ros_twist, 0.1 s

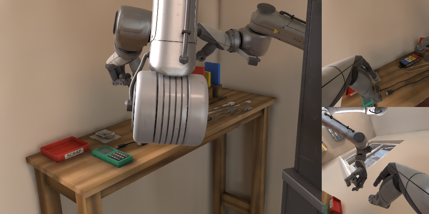R 428 148 257, 23 81 -53, -18 57 80, 15, tips 15 29 134, 17 73 136, 7 47 81, -11 44 71. L 396 277 184, 20 -28 -94, -89 -46 -5, 9, tips 17 -32 122, 18 -69 124, 7 -47 80, -11 -44 71. Base. Camera -553 435 449, 92 -22 -31, -24 -97 -4

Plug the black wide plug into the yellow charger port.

right_twist: {linear: {x: 0.000, y: 0.000, z: 0.000}, angular: {x: 0.00, y: 0.00, z: 0.00}}
right_gripper: {position: 0.015}
right_thumb: {thumb_x: 0.000, thumb_y: 0.000, thumb_z: 0.000}
right_index: {index_x: 0.000, index_y: 0.000, index_z: 0.000}
right_middle: {middle_x: 0.000, middle_y: 0.000, middle_z: 0.000}
right_ring: {ring_x: 0.000, ring_y: 0.000, ring_z: 0.000}
left_twist: {linear: {x: 0.000, y: 0.000, z: 0.000}, angular: {x: 0.00, y: 0.00, z: 0.00}}
left_gripper: {position: 0.009}
left_thumb: {thumb_x: 0.000, thumb_y: 0.000, thumb_z: 0.000}
left_index: {index_x: 0.000, index_y: 0.000, index_z: 0.000}
left_middle: {middle_x: 0.000, middle_y: 0.000, middle_z: 0.000}
left_ring: {ring_x: 0.000, ring_y: 0.000, ring_z: 0.000}
cmd_vel: {linear: {x: 0.009, y: -0.009}, angular: {z: -0.14}}
